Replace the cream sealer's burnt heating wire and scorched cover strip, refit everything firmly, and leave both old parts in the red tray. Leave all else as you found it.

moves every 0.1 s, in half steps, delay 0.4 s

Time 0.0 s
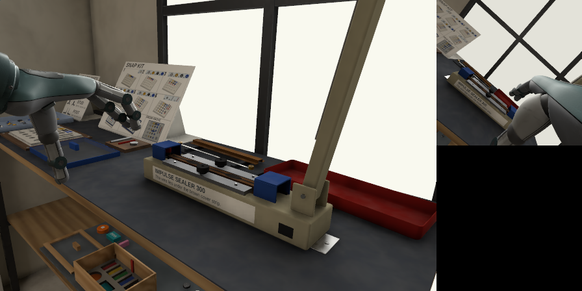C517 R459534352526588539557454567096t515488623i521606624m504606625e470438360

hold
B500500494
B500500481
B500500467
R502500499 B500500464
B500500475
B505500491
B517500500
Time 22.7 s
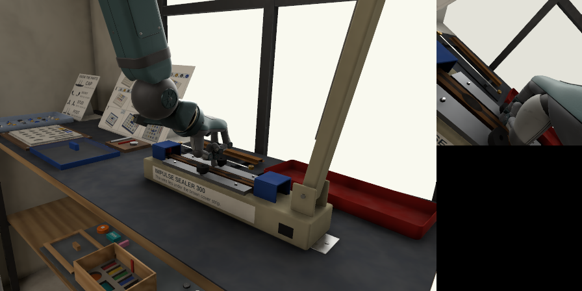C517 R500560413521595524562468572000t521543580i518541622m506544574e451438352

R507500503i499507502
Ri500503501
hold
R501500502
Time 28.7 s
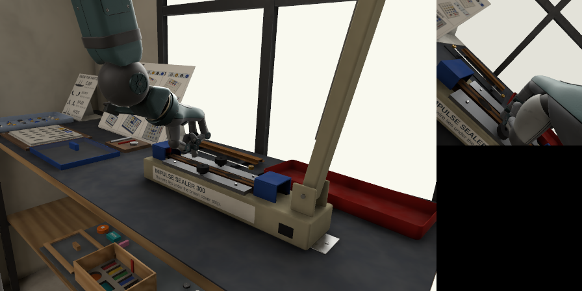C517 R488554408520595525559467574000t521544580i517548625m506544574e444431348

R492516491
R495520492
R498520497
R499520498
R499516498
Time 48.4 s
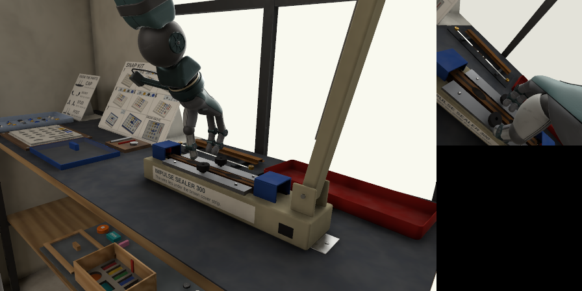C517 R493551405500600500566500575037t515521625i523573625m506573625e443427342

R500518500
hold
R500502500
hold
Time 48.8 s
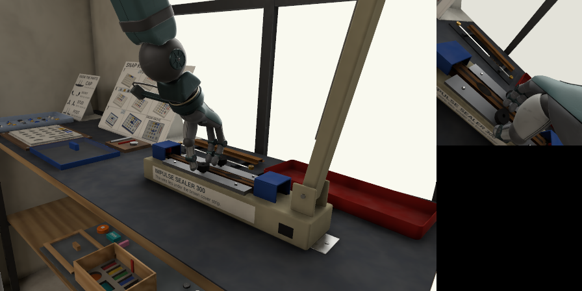C517 R493558405500600500566500575037t515521625i523573625m506573625e446430345

hold
Rt500506500i500496500m500495500
hold
Rt500506500i500496500m500495500
Rt500505500i500496500m500495500
Rt500505500i500496500m500495500
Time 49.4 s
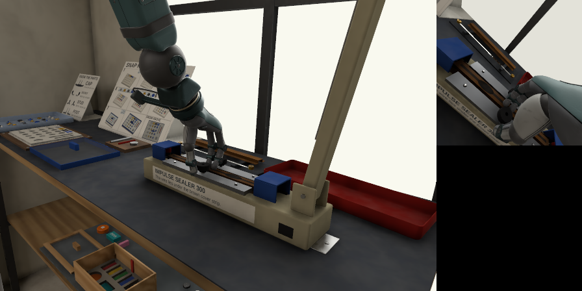C517 R493559405500600500566500575037t515521625i523573625m506573625e447431347

Rt500505500i500496500m500495500
Rt499500500i500496500m500499500
Rt500505499i500498500m500498499
Rt501511497i500496499m500495498
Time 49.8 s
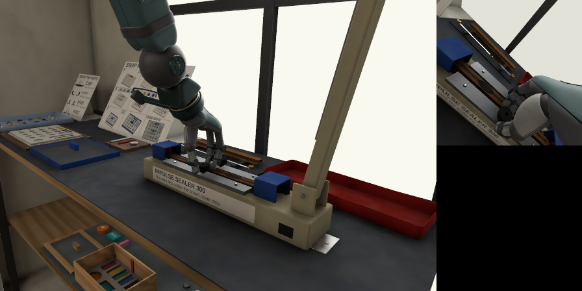C517 R493559405500600500566500575025t516527625i523568625m506567625e447431347

Rt502518494i499494498m500493497
Rt501516495
Rt501516495i499492498m500492497
hold
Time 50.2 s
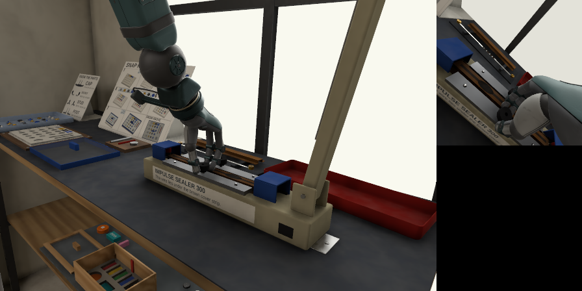C517 R493559405500600500566500575022t515528625i524565626m506564626e447431347

hold
R500494500
R500486500
R500482500
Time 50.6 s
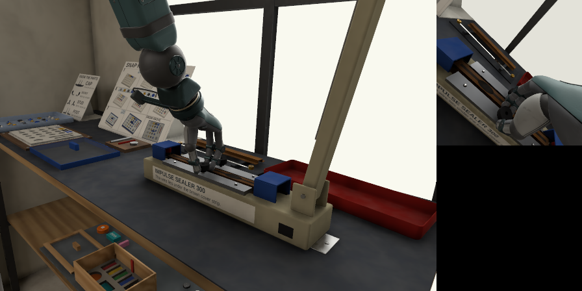C517 R493559405500600500566500575019t516531624i524566625m506563625e447431347

R500484500
R500480500
R500476500
R500482500
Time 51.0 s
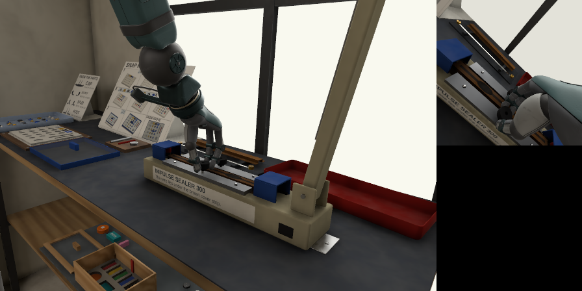C517 R493558405500600500566500575019t516531624i524566625m507563625e446431346

hold
hold
hold
R484496494500498500500
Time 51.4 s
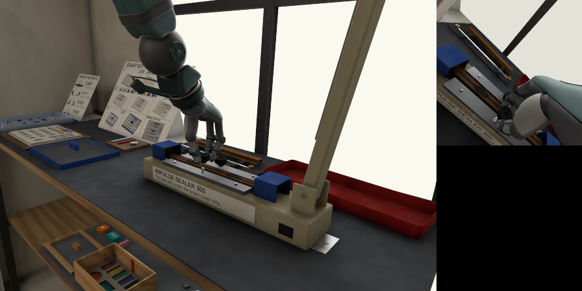C517 R493554405500600500566500575019t516531624i524566625m507563625e444428344

R466492488500496500500
R442494480500492500500
R422502474500490500500
R418522472500488500500
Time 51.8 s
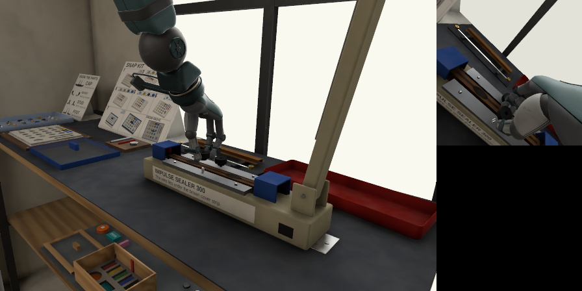C517 R493553405500600500566500575019t516531624i524566625m507563625e444428343

R427544476498490501500
R454568487498494501500
R479582497
R493580500
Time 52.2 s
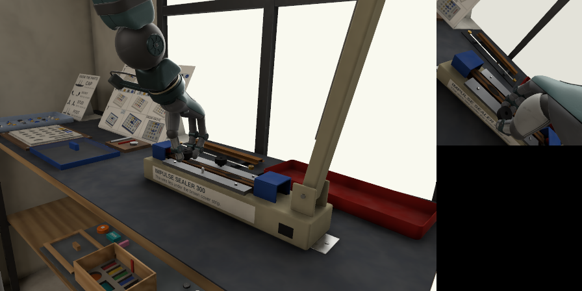C517 R482552401500600500562500578019t516531624i524566625m507563625e439424341

R497568499500500500500
R499548498t502515495i498491497
R500530500
R501514502
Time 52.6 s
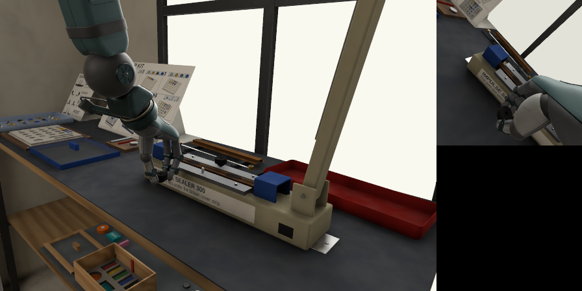C517 R472565398500600499558500582019t516531624i524566625m507563625e441429348

R500504500
hold
hold
Rt501512497i499494498m500495498
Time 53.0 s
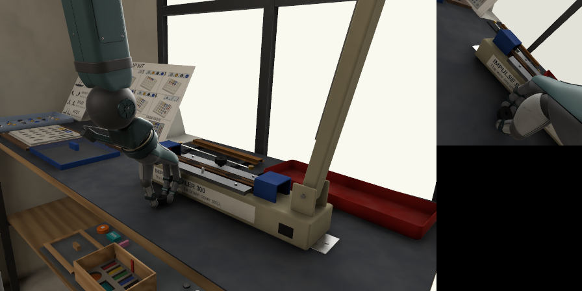C517 R472576398500600499558501582019t516530624i523565625m507563625e446438355

Rt500504499i500498499m500498499
Rt500499500i500501500m500501500
Rt500497500i500503500m500503500
Rt500495500i500505500m500505500
Rt500491500i500508500m500510500
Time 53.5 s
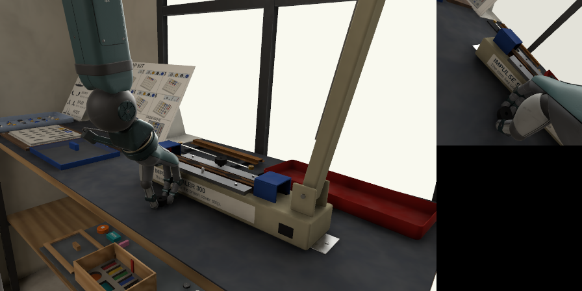C517 R472576398500600500558500582019t516530624i523565625m507563625e446438356

Rt499490500i500509500m500509500
Rt499490500i500507500m500508500
Ri500505500
Rt499497500
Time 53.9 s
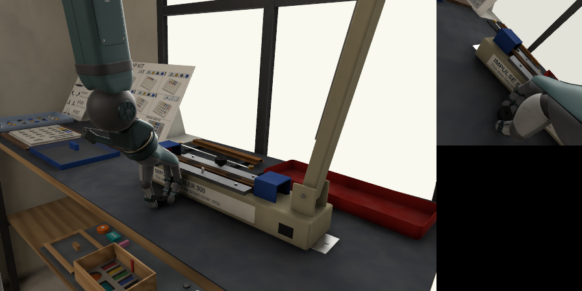C517 R472576398500600500558500582024t516528624i523568625m507566625e446438356

Rt500503500i500501500m500501500
Rt501511499i500496500m500496499
Rt501517498i500493500m500493499
R500498500t501516497i500492499m500493498
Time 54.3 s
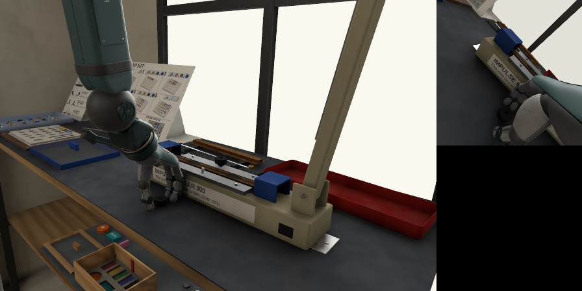C517 R472577398500600500558500582043t515518624i524577625m507575625e446438356

R500482500t501512498i499493499m500494499
R500458500t499490502i500501501m500503502
R500450500t499485503
R500470500t499484502i501503501m500505502
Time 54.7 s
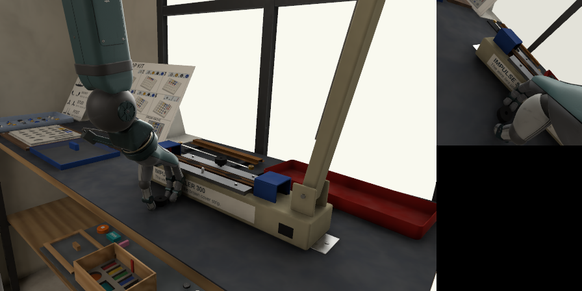C517 R472577398500600500558500582033t516526623i524575625m507572624e446438356

Rt500494500i500501500m500502500
Rt500500499
R500500500t500502500
hold
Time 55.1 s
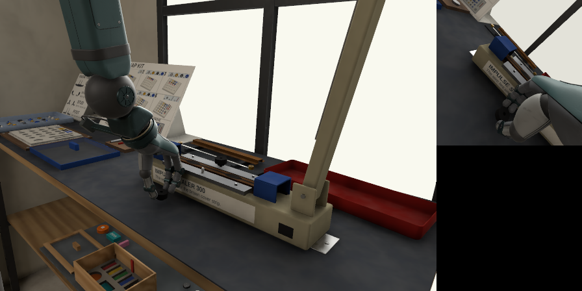C517 R472570397500600500558500582031t515526624i523572625m507571625e443433351

hold
hold
R500482500
R500460500
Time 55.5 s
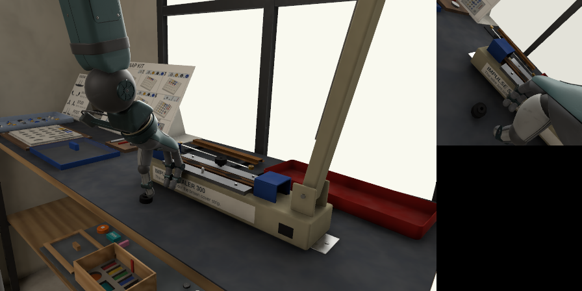C517 R472569398500600500558500582038t515520624i523573625m507573625e443432351

R500438500
R500428500
R500436500
R500454500
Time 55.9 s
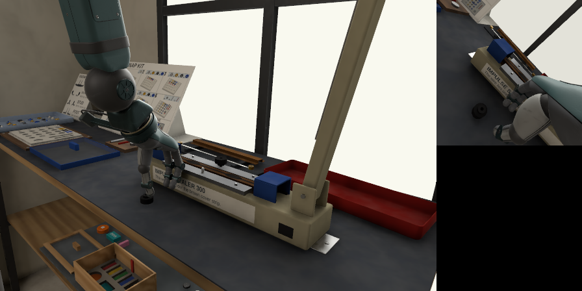C517 R472568398500600499558501582038t515520624i523573625m507573625e442431350

R500476500
hold
hold
hold
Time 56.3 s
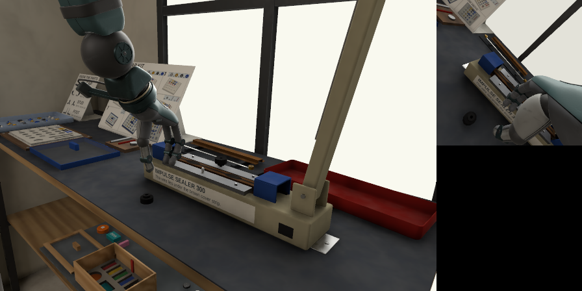C517 R472554398500600500558500582038t515520624i523573625m507573625e435422340

Ri500501500m500499500
Rt500493501i499509502m499491496
Rt500481501i496521501m498478480
Rt500475500i496528499m499472460
Rt500476498i494519498m501481456
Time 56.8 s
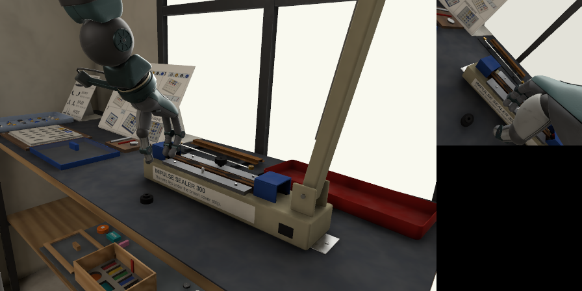C517 R472551397500600500558500582038t515520624i523573625m507573625e434421338

Rt500483497i495512497
Ri496505498m501498490
Rm500500496
hold
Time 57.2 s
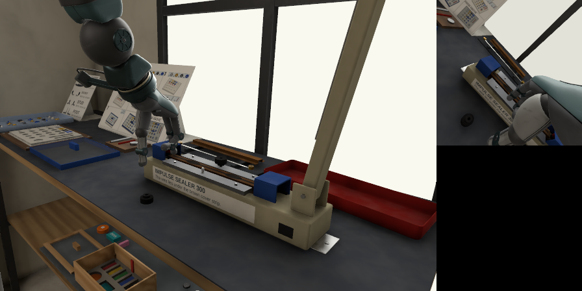C517 R472551398500600500558500582057t515500626i520598626m505546596e434421338

Rt500502500i500499500
R497502502500492496500t500517502i500489502
R492504503499482487500t500517501
R488508503498468475500t500514501i500485501
R482514505498456463500t500511500i500488500
